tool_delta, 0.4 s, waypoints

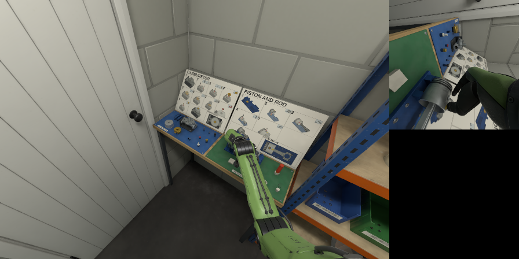R 229 609 567, 58 59 56, -70 0 72, 10, tips 15 30 124, 15 63 126, 7 45 62, -10 43 56. Base. Camera 703, 0 69 72, 100 0 0

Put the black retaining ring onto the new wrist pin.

R498500499500500500506t500495500i500506500m500498509r500498509 B500500500
